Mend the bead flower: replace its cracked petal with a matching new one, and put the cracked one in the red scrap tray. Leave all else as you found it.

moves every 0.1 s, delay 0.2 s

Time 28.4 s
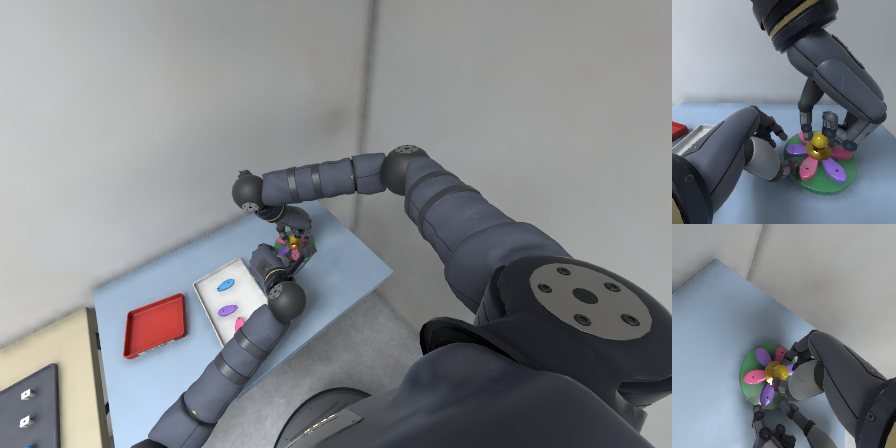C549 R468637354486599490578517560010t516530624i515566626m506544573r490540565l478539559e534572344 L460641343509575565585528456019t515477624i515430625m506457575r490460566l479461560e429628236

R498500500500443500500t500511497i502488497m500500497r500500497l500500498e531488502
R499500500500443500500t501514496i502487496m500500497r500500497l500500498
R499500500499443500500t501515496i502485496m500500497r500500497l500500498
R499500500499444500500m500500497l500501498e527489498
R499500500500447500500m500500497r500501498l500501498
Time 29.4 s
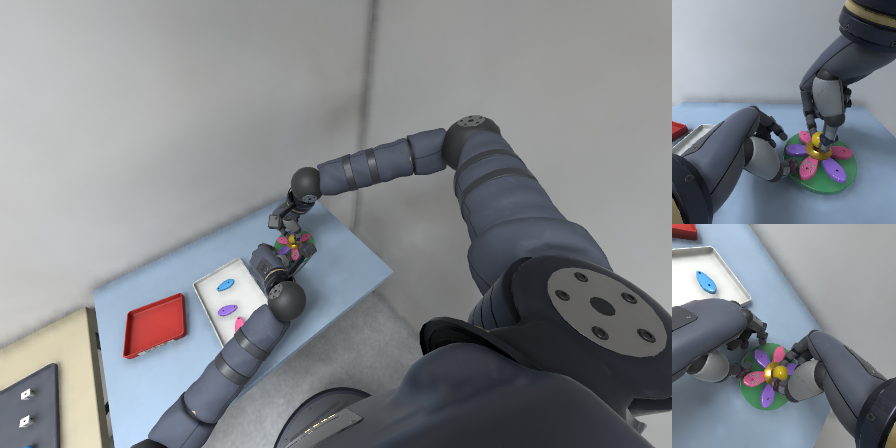C549 R468637353517598494409518537010t517529625i515564626m507545564r491541557l478541552e559559345 L459641343509575565585528456019t516477624i515430625m506457575r490460566l479461560e429628236

R500500500499460500500r500501499 Lt495503500
R499500500499459500500
R500500501499454500500e485520500
R500500500499448499500
R501500500499445499500
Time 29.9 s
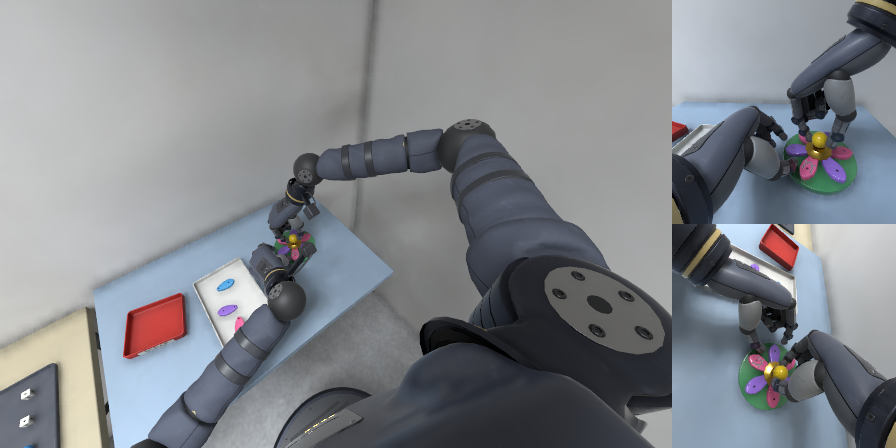C549 R468636353516598508409518463011t517529625i515564626m507545563r490542556l478542551e554565345 L459641343509575565585528456018t516477625i515430625m506457575r490460566l479461560e429628236

R501500500499443499500t498514496i503485495r500501499 Lt495504500
R501500500499443499500e463502500
R501499500499443499500
R501499500500442499500e466496498
R500500500500444499500e467491498
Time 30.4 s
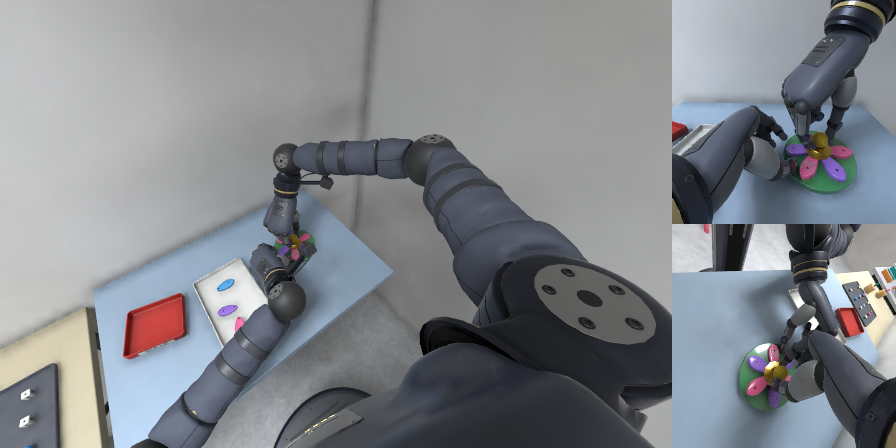C549 R469636353502598518485518403011t516529624i516564626m507545563r490543556l478542551e538568345 L459641343509575565585528456018t516477624i515430625m506457575r490460566l479461560e429628236

R500499500499455499500 Lt495504500
R500499500499468499500
R500499500500483499500
R499499500500494499500
hold
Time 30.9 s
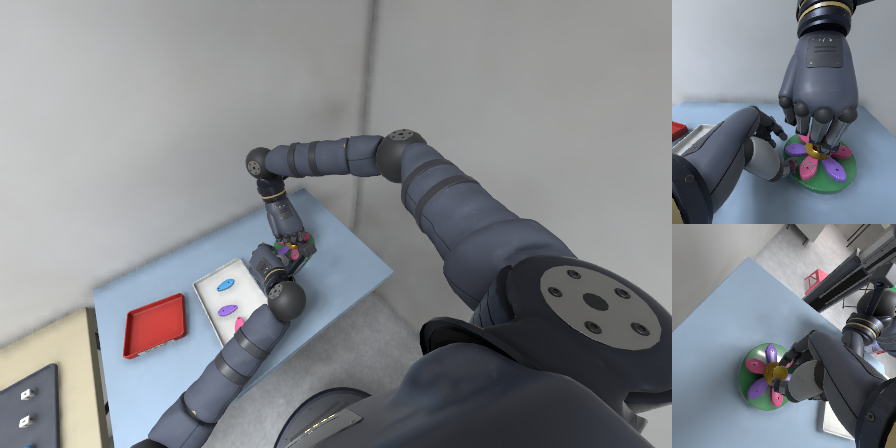C549 R469636353489598514560518422011t516529625i516564626m507545563r490543556l478542551e528565344 L459641343509575565585528456019t516477624i515430625m506457575r490460566l479461560e429628236

hold
Rt500512497i501489497
R499500499500502500500t500504499i500496499
R499500499500511500500t500499500i500501500
R499500499500522500500t500498500i500502500e508501501
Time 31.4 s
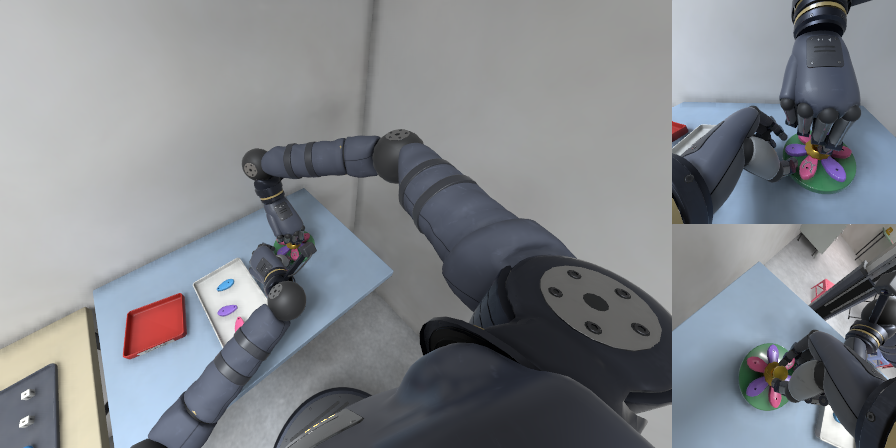C549 R469636353489598514562517423011t516529625i516564626m507545563r490543556l478542551e528565344 L459641343509575565585528456019t516477624i515430625m506457575r490460566l479461560e429628236

R499500500500537500500t500498500i500503500 Lt494505501
R499500500500550500500t500497500i500504500e524502503
R499501500500556500500t500497500i500504500m500499505r500499502l500500502
R499500501500557500500m500499506r500498506l501498505e535500502
R498500501500557501500i499501500m500500506r500498504l501497504
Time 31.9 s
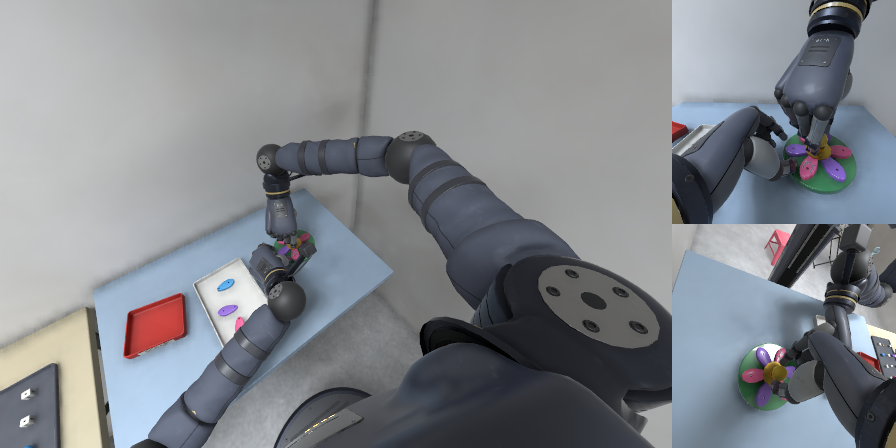C549 R468636353502598518494518402018t515524625i516569626m507545564r490543556l478542551e537567345 L459641343509575565585528456019t516477625i515430625m506457575r490460566l479461560e429628236

R498500502500557501500m499500506r500497504l500498504e536496500
R499501502500555501500m499499505r500498503l500500503
R499500502500553500500t500501500m500500502r500499503
R499500501500549500500m500500502r500500502l501500502e520487499
R499500501500545501500r500500502 Lt495506500
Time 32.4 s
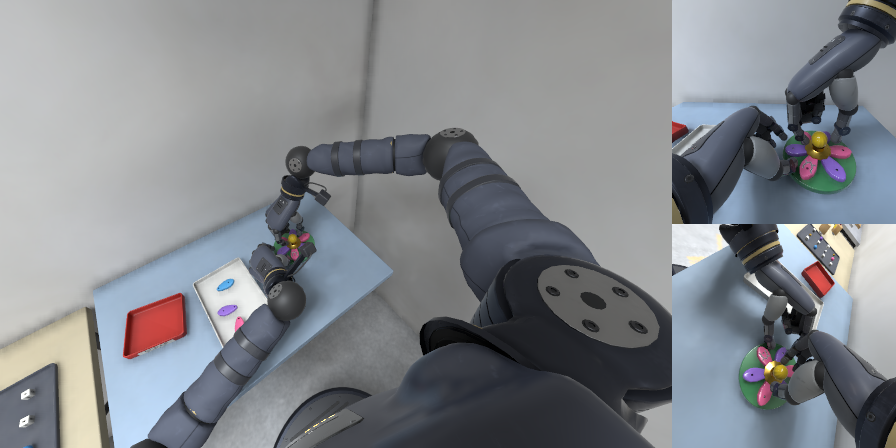C549 R468636354516598508412518455019t515523625i515570626m506544573r490539563l478540558e554565345 L459641343509575565585528456018t515477625i515430625m506457575r490460566l479461560e429628236

R499500502500543501500
R500500502500542500500r500501501l500500501e507498499
R500501501500542500500r500501501
R500501501500544500500
R500500502500546500500
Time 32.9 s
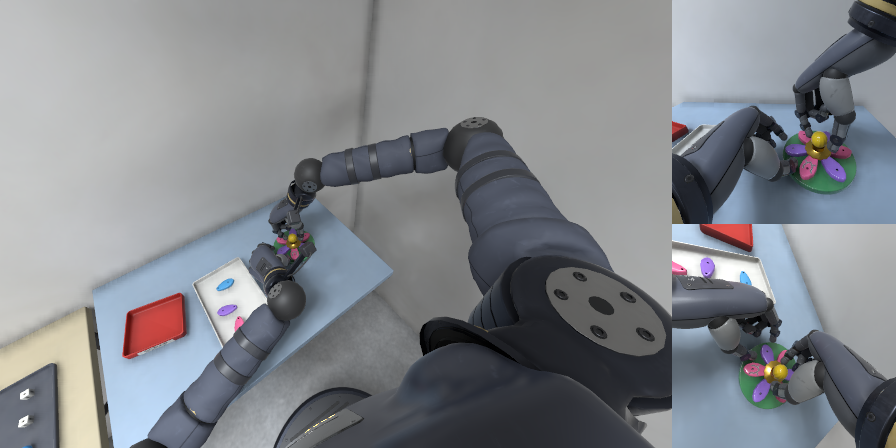C549 R468636353517598495407518532018t515524625i515570626m506544574r490540565l479539560e559561345 L459640343509575565585528456019t516477624i515430625m506457575r490460566l479461560e429628237

R500500502500548500500
R500500502500552500500
R500500502500556500500e474508502
R501501501500557500500
R501501500500558500500e466511500
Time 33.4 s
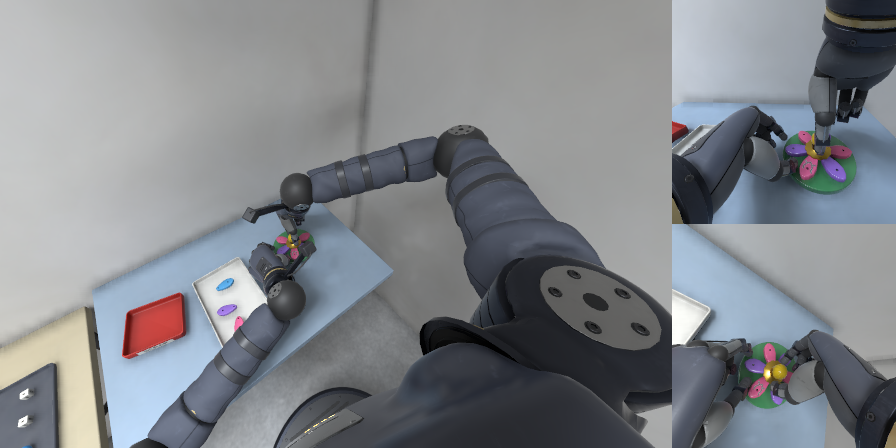C549 R468635354507598484460518590018t515524625i515570626m506544574r490540566l479539560e555564345 L459640343509575565585528456019t516477624i515430625m506457575r490460566l479461560e429628237

R501501500500558500500
R501501499500557499500e467512497
R501501499499557499500 Lt494506500
R501501499499555499500
R501501499500544499500e481507496
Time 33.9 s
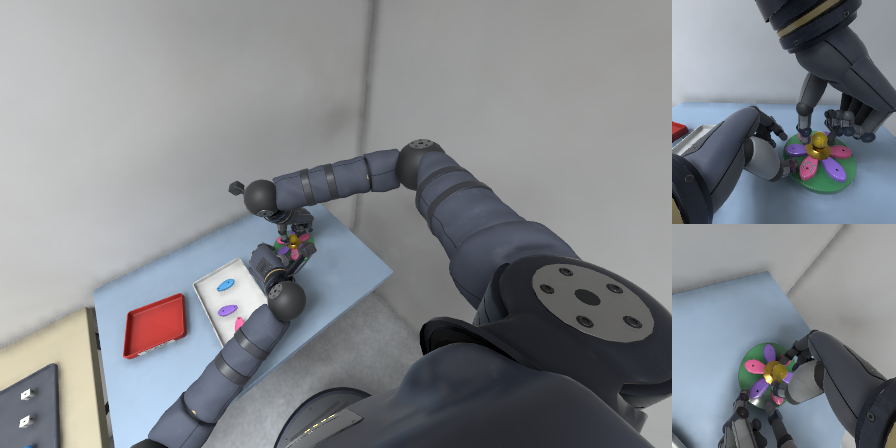C549 R468636354488598488567517572018t515524625i515570626m506544574r490540566l479539560e536572344 L459641343509575565585528456019t515477624i515430625m506457575r490460566l479461560e429628236

R500501499500530500500
R500500500500516500500
hold
hold
Rt500506500i500494500
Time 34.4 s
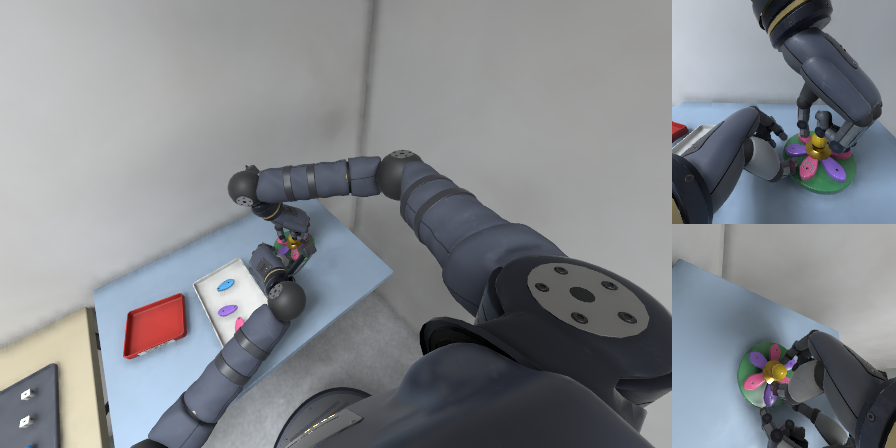C549 R468636353484599495593517531018t515524625i515570626m506544574r490540566l479539560e530575343 L459641343509575565585528456019t515477624i515430625m506457575r490460566l479461560e429628236

Ri500493500
Rt499506500i500493500 Lt495505500
R500500500500498500500t499501499i500496499
R499500501500490500500t500507498i501492498m500500499r500500499l500500499e503494502
R499501501500479500500t501512496i502487496m500500497r500500497l500500497
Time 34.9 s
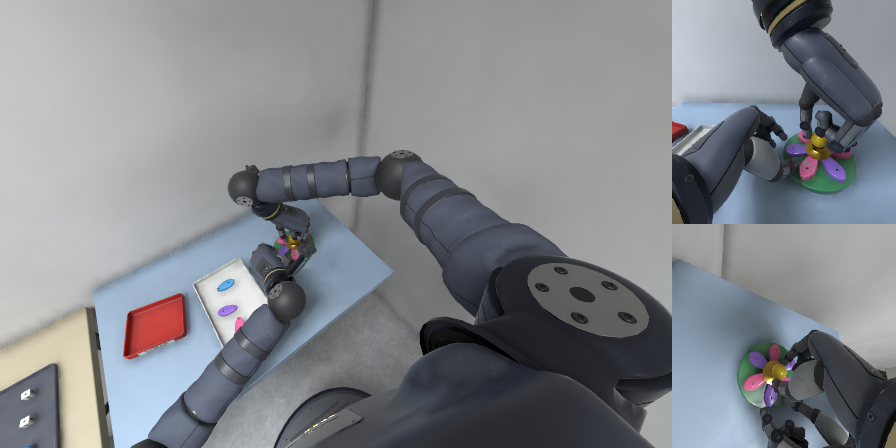C549 R468636353484599495593517532011t515528625i515566626m506544574r490540566l479539560e530575343 L459641343509575565585528456019t516477624i515430625m506457575r490460566l479461560e429628236

R499500501500464500500t502515496i503484495l501500497 Lt494505501
R498500502500451500500m500500497r500500497e520487505
R498500502500445501500t501514496m500500497r500500497l501501498
R497500502499444501500m500500497l500500498e529486504
R497500501500444500500m500500497r500500497l500500498
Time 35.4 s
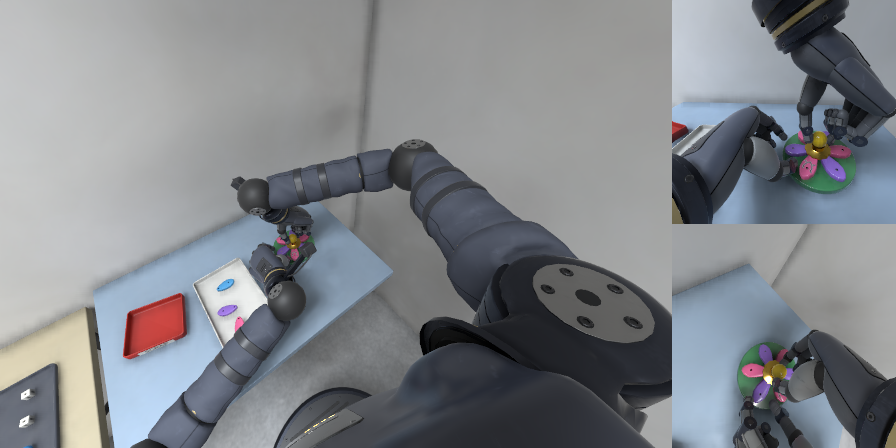C549 R468636354490599486558517580010t515530624i516565626m506544570r490540562l479539557e535571345 L459641343509575565585528456018t515477624i515430625m506457575r490460566l479461560e429628236

R497500500500444500500t502514496m500500497l500500498e531487501
R497500499500444500500t503514496m500500497r500501497l500501498
R497500499499445500500 Lt495506500
R497500498499446500500m500500497l500501498e522491498
R498500498499447501500i502484495m500501498r499501499e515486499
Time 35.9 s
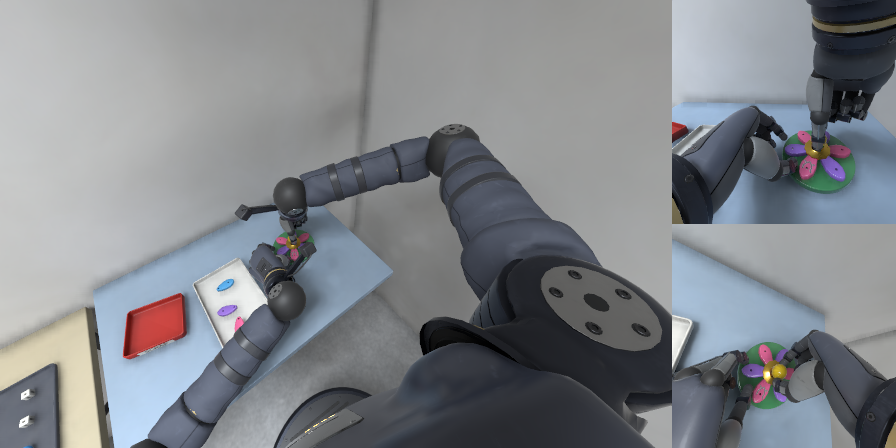C549 R468636354507599485460517590010t515530624i516565626m506544565r491540558l479540553e551564345 L459641343509575565585528456018t515476624i515430625m506457575r490460566l479461560e429628236

R498500498500451501500
R499500498500455500500
R499500498499458500500r500501499l500501499
R499500498499459500500e494500501
R499500498499458500500
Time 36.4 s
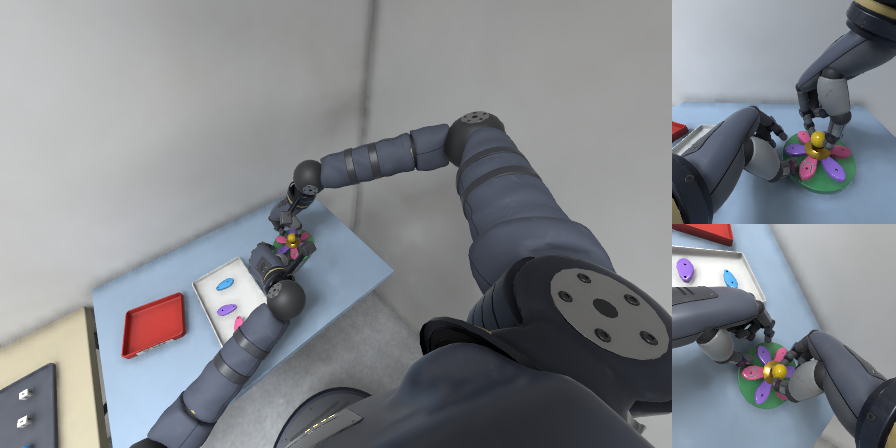C549 R468635354517598497403517517010t515530624i515565626m506545563r490542557l478542551e559558345 L459640343509575565585528456019t515477624i515430625m506457575r490460566l479461560e429627236

R500501497500457500500e488507501 Lt496505501
R501501498500455500500
R501500498500452500500e478508502
R501500498500449500500
R501500499500446499500
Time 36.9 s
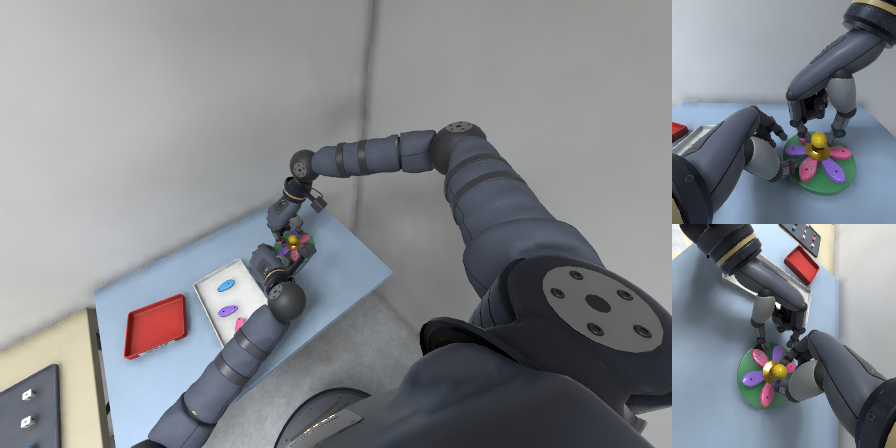C549 R468637353513598511422517440010t515530624i515565626m506545563r490542556l478542551e551563346 L459641343509575565585528456019t515477624i515430625m506457575r490460566l479461560e429628236

R502501499500444499500e464503500
R502500500500443499500
R502500501500443500500
R502501501500446500500e472497497
R502500502500453499500 Lt496504500
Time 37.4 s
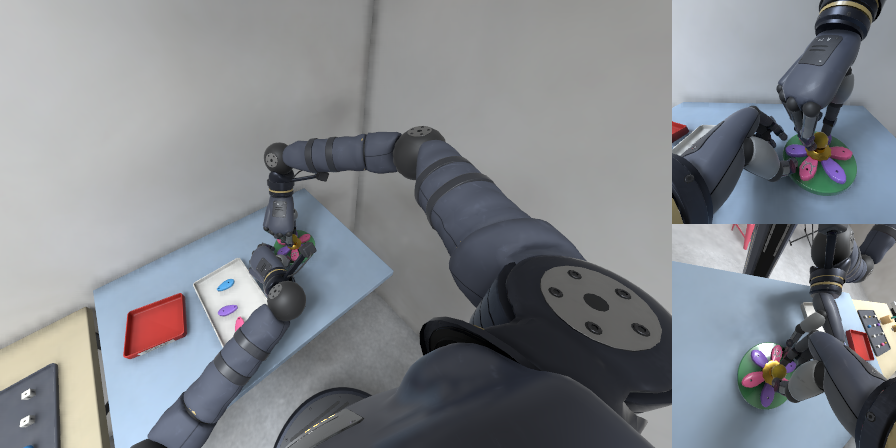C549 R468636353500598518501518402010t515530624i515564625m506545563r490542556l478542551e537565346 L459641343509575565585528456019t515477625i515430625m506457575r490460566l479461560e429628236

R502498502500462499500
R501495502500478500500
R501492502500492500500
R500491501
R499494500
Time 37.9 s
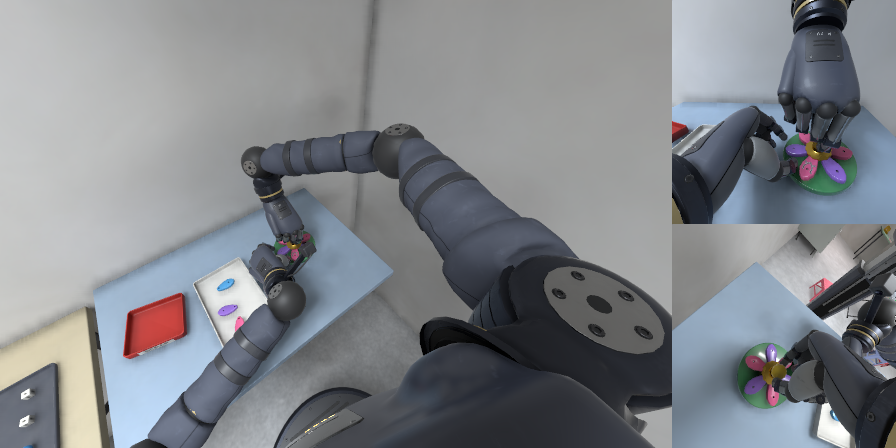C549 R468634353489598513562517423010t516530624i515564625m506545563r490542556l478542551e527563345 L459641343509575565585528456019t515477624i515430625m506457575r490460566l479461560e429628236

R499497500
hold
hold
R500500501
R500496501500502500500
R500492502500504501500e505492501
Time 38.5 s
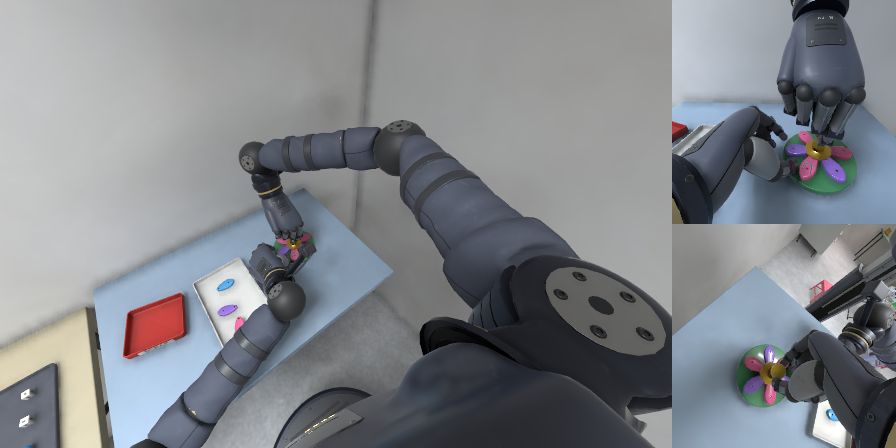C549 R468632353489598513562517423010t516530624i515564625m506545563r490542556l478542551e528562345 L459641343509575565585528456019t515477624i515430625m506457575r490460566l479461560e429628236

R501493504500511502500
R502497506500520504500 L500503501t497504501
R504500508499529506500 L500498501
R505501510499535509500 L500491501499500501500
R506501510499538510500e539501502 L503480504497501500500
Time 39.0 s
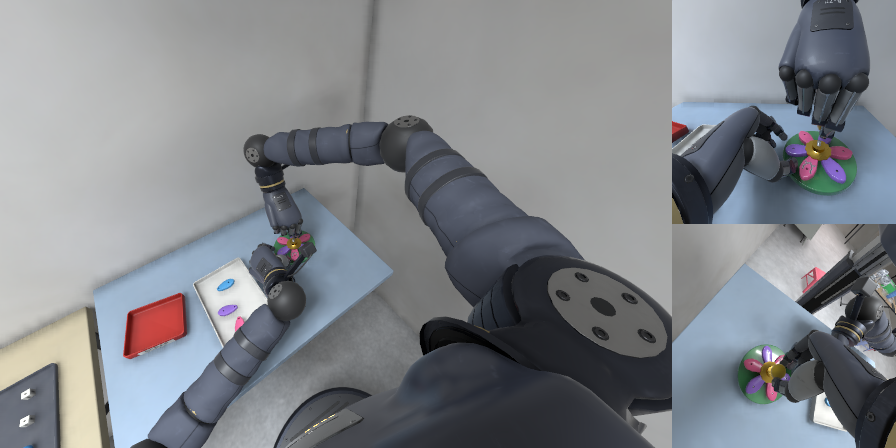C549 R469629355488598516542520412010t516530624i515564625m506545563r490542556l478542551e535561346 L459641343509575565585528456019t515477624i515430625m506457575r490460566l479461560e429628237

R506500510499539510500 L506473508494503497500t501499500
R505499510498539511500 L511480515488506494500t502497499e501484529
R505500510498539512500 L515492522483509492500e497475538
R505500511498538513500 L514502522483509492500e495474535
R505501510498538514500 L511507516487506493500t501499500e495478526
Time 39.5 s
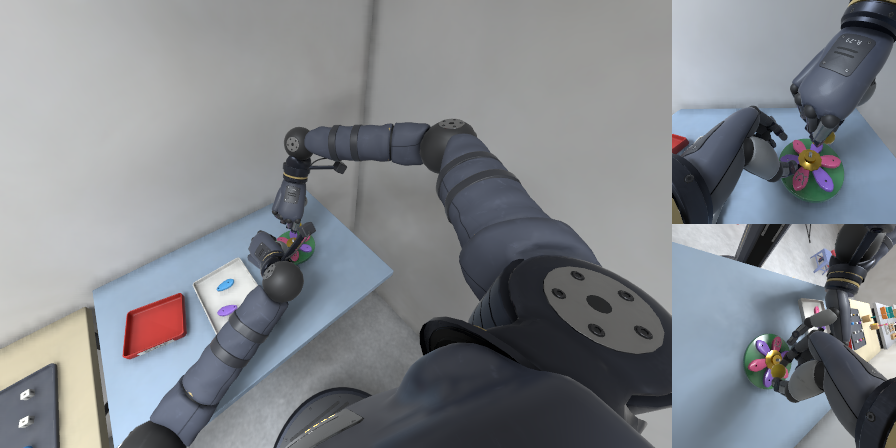C549 R471629360485596523477519405010t516530624i515564625m506545563r490542556l478542551e551562346 L462632346515581556584519449021t514479625i515430625m506457575r490460566l479461560e430624244

R505500509498537514500 L507506508493503496500e494485515
R505500509497535514500 L502502502497501498500e494492507
R505501509497534514500
R505501510498534514500
R504501509498529513500 L500500500
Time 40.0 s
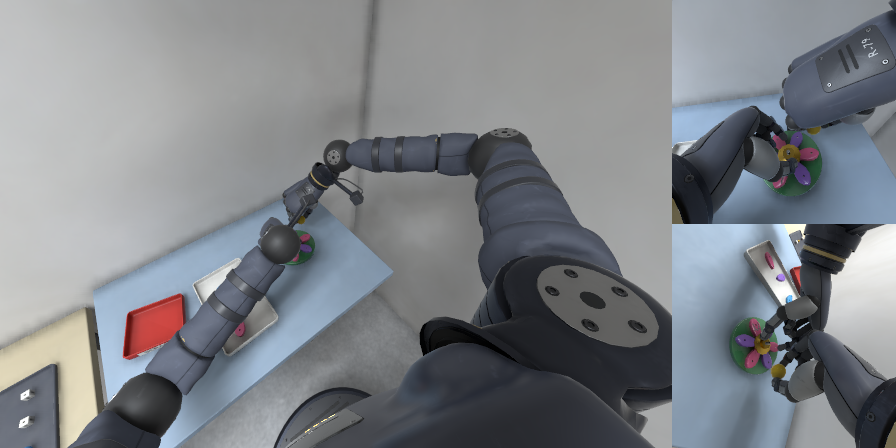C549 R474629366481593531418502443010t516530624i515564625m506545563r490542556l478542551e572564340 L468634352528588537580500440019t515477624i515430625m506457575r490460566l479461560e427614256

R503501506497523512500e515505492
R502502505497521511500e513515491
R502505505498521510500e513528488
R503509507498521511500e511537485
R504511508497522511500e509539483
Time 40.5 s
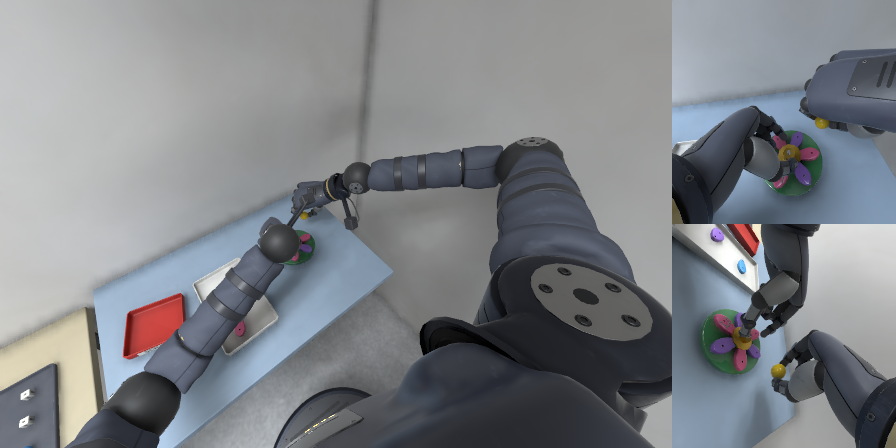C549 R476630371477590538403478494010t516530624i515564625m506545563r490542556l478542551e584569334 L468634352529588537580500440019t515477624i515430625m506457575r490460566l479461560e427614256

R503514508497524512500e505543481
R503519507497525513500e501549477
R503518506497521512500
R503512505498515508500
R502506503500508504500
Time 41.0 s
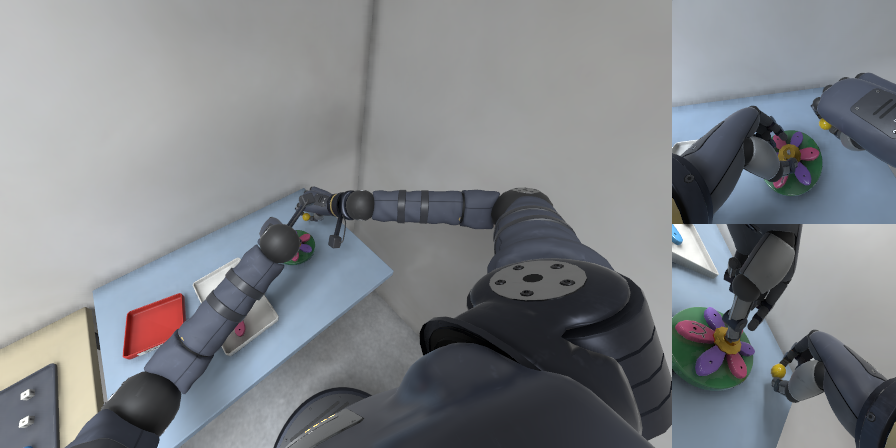C549 R477637374475587542414460531010t516530624i515564625m506545563r490542556l478542551e586588326 L468634352528588537580500440019t515477624i515430625m506457575r490460566l479461560e427614256

hold
hold
hold
hold
hold
hold
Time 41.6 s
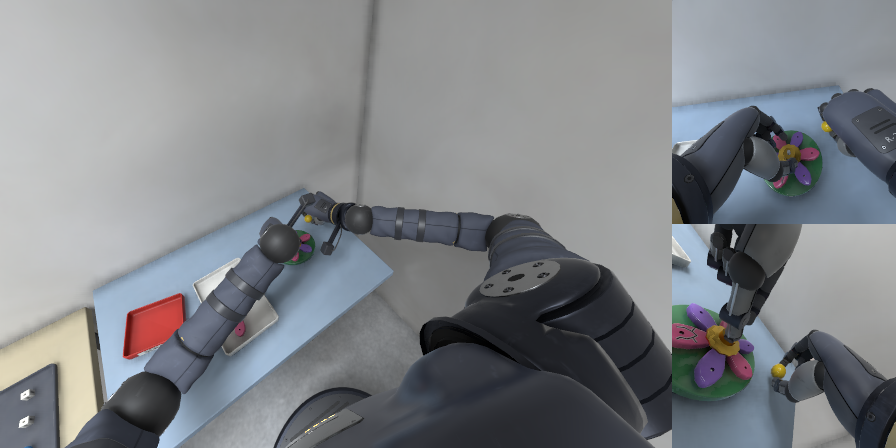C549 R478640376474586544422454543010t516530624i515564625m506545563r490542556l478542551e586596321 L468634352528588537580500440019t515477624i515430625m506457575r490460566l479461560e427614256

R499500499
hold
R500500499
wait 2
L501503500e497498501
L501506500501500501500e495496502
L501510500e492495502
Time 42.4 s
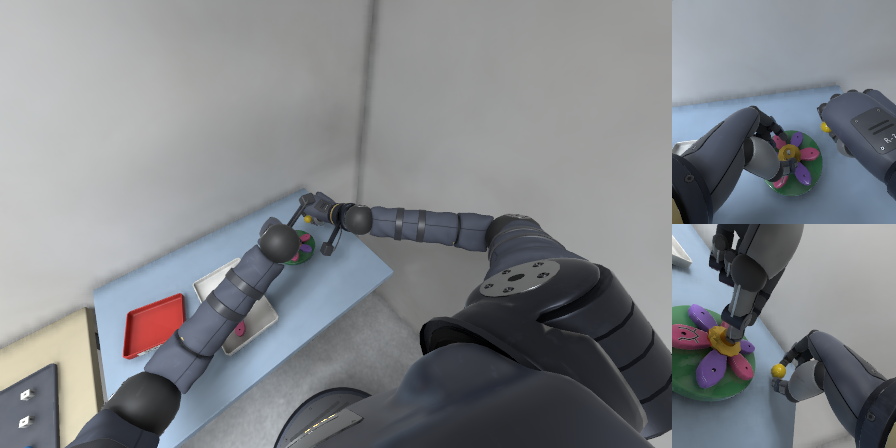C549 R478640375474586544422454543010t516530624i515564625m506545563r490542556l478542551e586596321 L468635352528588537580500440019t515477624i515430625m506457575r490460566l479461560e427613256

L500513500e491494502
L500512500e492495502
L500507500e494496502
L500503500e497498501
hold
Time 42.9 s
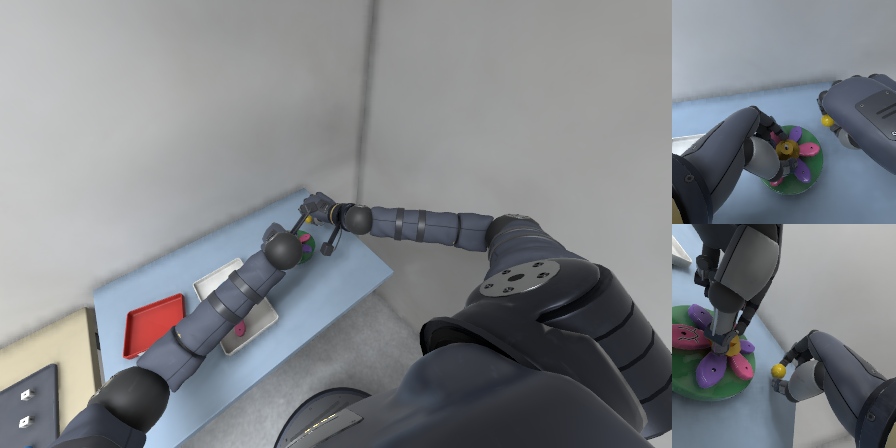C549 R478640375474586544422454543010t516530624i515564625m506545563r490542556l478542551e586596321 L468640353528588538580501440019t515477624i515430625m506457575r490460566l479461560e424611257

hold
Lt499501500
Lt499497500i500504500
Lt499493500i500508500e498498501
L499502500t500494499i501506499m500500499l500500499
Lt500487497i501513496m500500497r500500497l500500497e495494503
Lt501480494i503520493
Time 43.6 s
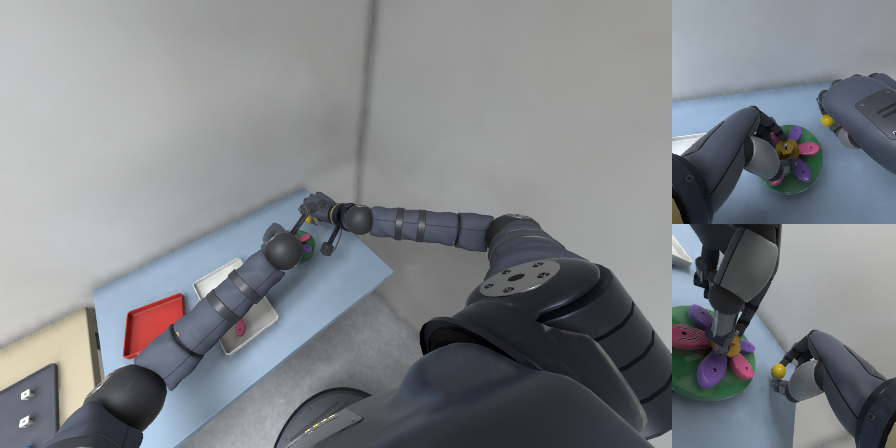C549 R478640375474586545422454543010t516530624i515564625m506545563r490542556l478542551e586596321 L468640353528588538580501439014t516473624i515432626m506457575r490460566l479461560e422610258

L500500500t501479493i503522492m500500497r500500497l501500497
L500498499m500500497r500500497e498497502
L500495500m500500497l501500498
L500491500t500486496i502515496m500500497r500500497l500500498
L501487499t500491498i501509498m500500497l500500498
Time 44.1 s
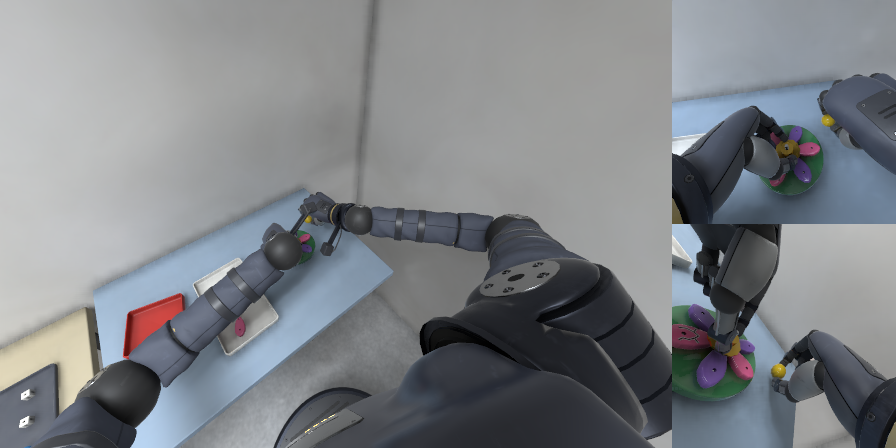C549 R478640375474586544422454543010t516530624i515564625m506545563r490542556l478542551e586596321 L468640352528588538580501440014t517473624i516433625m506457570r490460562l479460556e421608259

Rt500514496i502486496r500501500 L501482499m500500497r500499497l500500498
L500477499m500500497l500499498e493486509
L501476498m500500497l500499498e489481511
L504484489500498500500t500490497i501510497m500499498r499499499e493489505
L508494477500496500500t500491498i501509498r499499499l500499499e499502498
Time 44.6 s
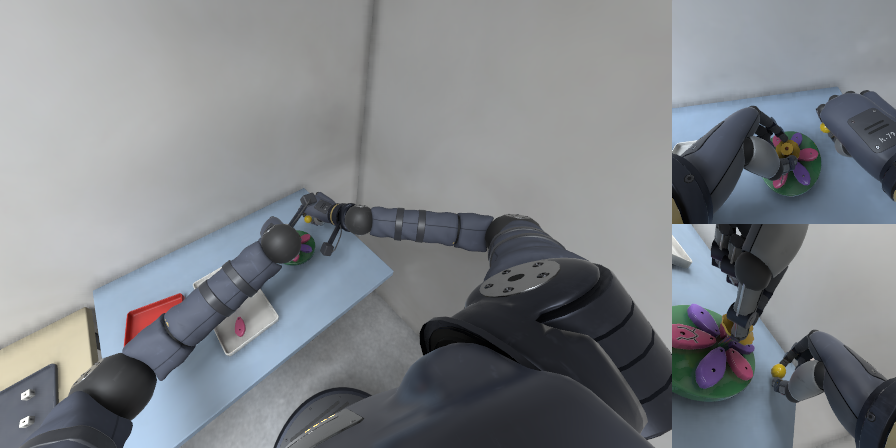C549 R478640375474586544422454543010t515530624i515564625m506545563r490543556l478542551e586596321 L468632352528588538580501440014t516474624i515433626m506457565r491459558l479460553e419605261

L514500463500494500500m500499499e503512492
L518504453499492500500t500490497i501510497m500499499r500499499e507517489
L518509453499492500500t501488497i502512496e510518488
L515514461500494500500t501485496i502515496r500499499e509518488
L509517476500496500500t501483495i502517495e507514490
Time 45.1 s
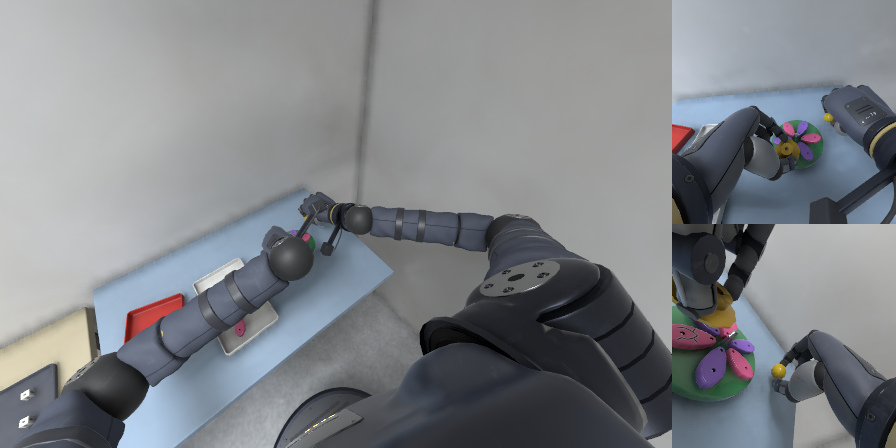C549 R478640375474586544422454543009t515530624i515564625m506545563r490543556l478542551e586596321 L474629338524588540585501447015t515474624i515433625m506455563r490458556l478459551e419606260

L504519488t501485496i502514496
L502518496t501487497i502512497e505511490
L500518499t500491498i501509498
L500518500
L500517500
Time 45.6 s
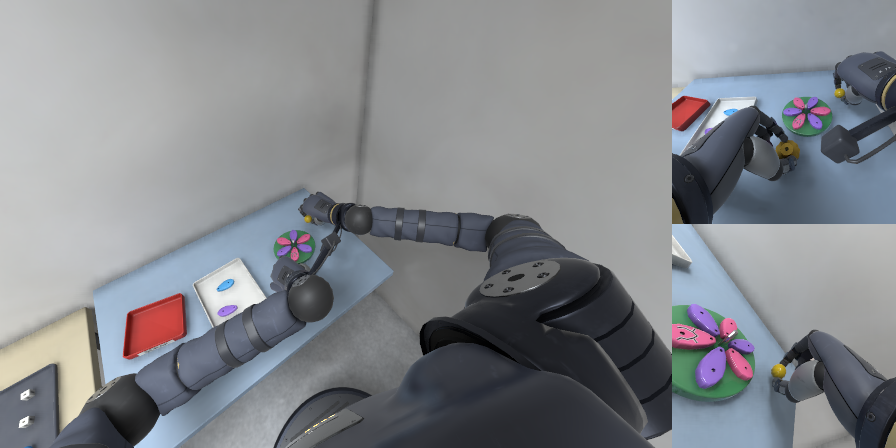C549 R478640375474586544422454543009t515530624i515564625m506545563r490543556l478542551e586596321 L478637326522588542588501452015t515474624i516433625m506455563r490457556l478458551e422613254

L500513499
L500509499
hold
hold
Lt501490497i502510497
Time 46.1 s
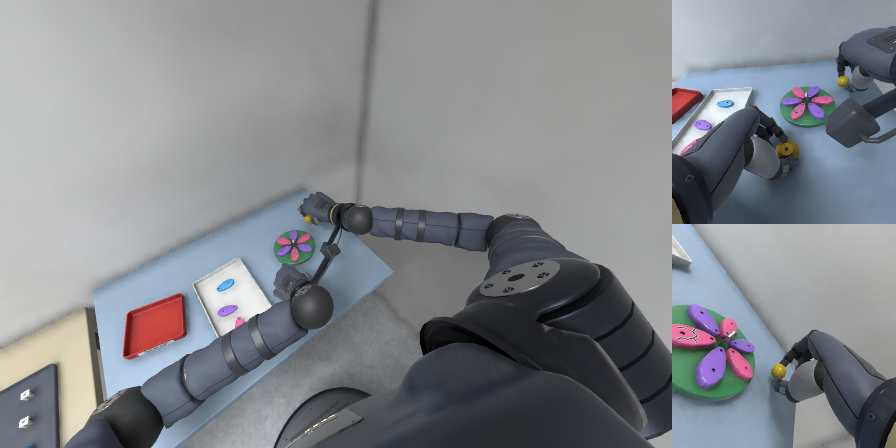C549 R478640375474586544422454543009t515530624i515564625m506545563r490543556l478542551e586596321 L478645326522588542588501452015t515474624i515433625m506455563r490457556l478458551e423616251

Lt500493498i501507498m500501503r500501502l500500501
Lt500498499i500502499m500502507r500502506l501503503
Lt500501500i500499500m500501507l501502507
L500494500i500498500
L500485501t500501501m500500502r500500502l500500504
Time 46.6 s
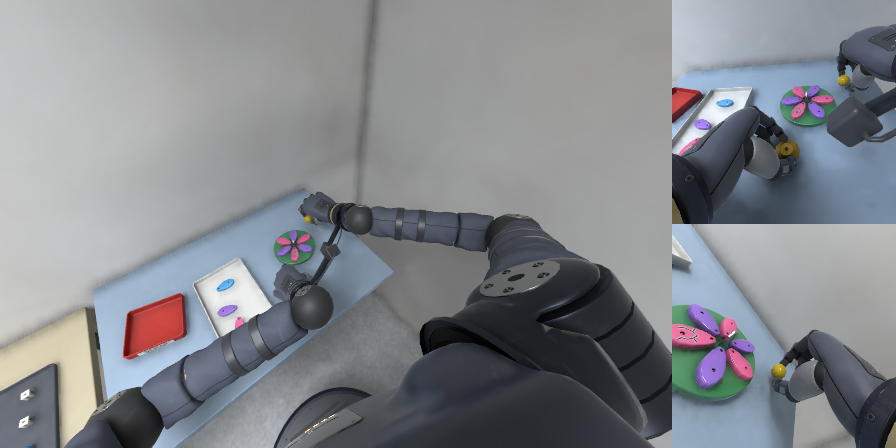C549 R478640375474586544422454543009t515530624i515564625m506545563r490543556l478542551e586596321 L478645326522588542588501452015t515474624i515433625m506456566r490459558l478459553e423616251

L500474502499503501500m500500502r500500502e496489511
L499467502497508502500m500500502r500500502l500500502e491484514
L497472505494516504500m500500502r500500502e485481513
L497483508492524506500m500500502r500500502e480479510
L496492511491530508500m500500502e476476509
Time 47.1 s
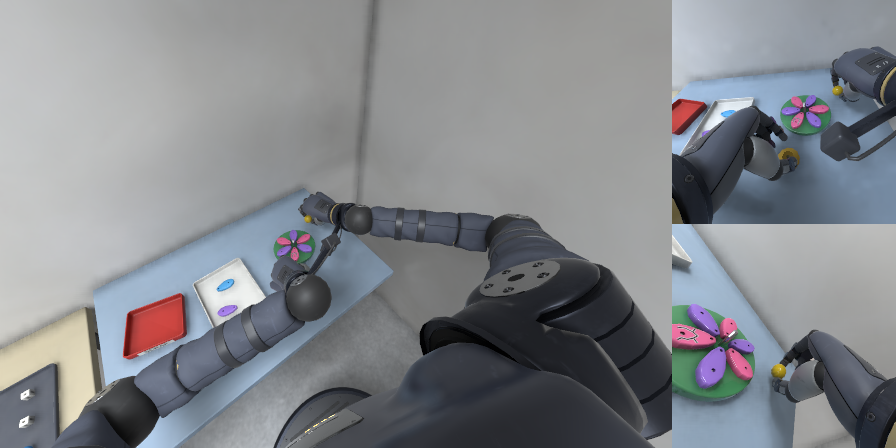C549 R478640375474586545422454543009t515530624i515564625m506545563r490543556l478542551e586596321 L478635326523589539585501448017t515475625i515431625m507457571r490459564l478461559e421612255

L496497511491535511500e475473509
L496499511492537513500e478472509
L497499511494537513500e482472509
L498499511496537514500
L498499510498537515500
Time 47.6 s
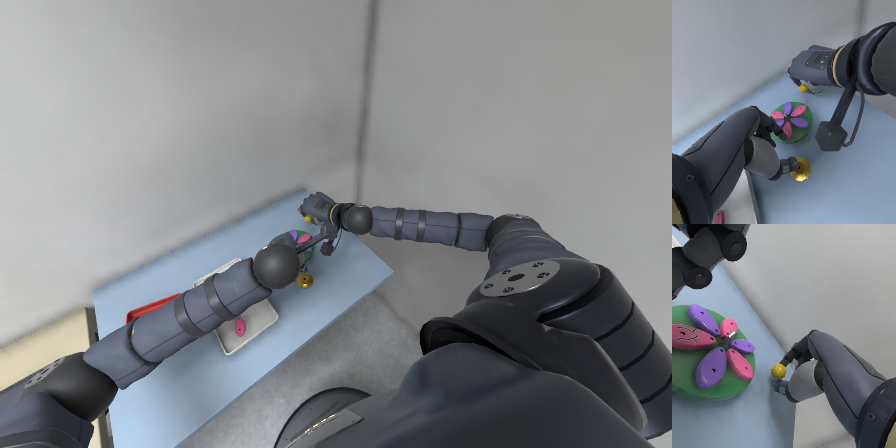C549 R478640375474586544422454543009t515530624i515564625m506545563r490543556l478542551e586596321 L476631331520597511543501410017t515475625i515431625m507457574r490460566l478461560e409599260

L498500509500537515500
L498500508502537515500
L498500507504537515500
L498500507506537514500e491477504
L497500506508537513500
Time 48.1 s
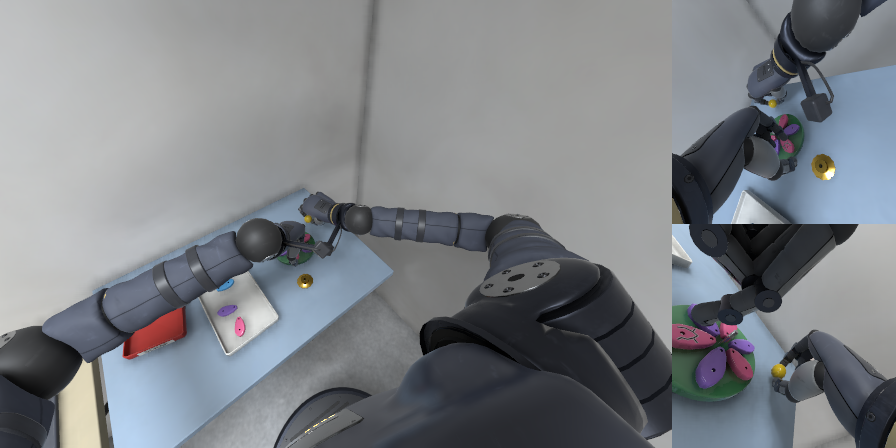C549 R478640375474586544422454543009t515530624i515564625m506545563r490543556l478542551e586596321 L474631336495600502475501403017t515475625i515431625m507457574r490460566l478461560e404586265

L496500505510537512500
L496502504511537510500
L495505505512536508500
L494510505512533506500
L495513504510528505500
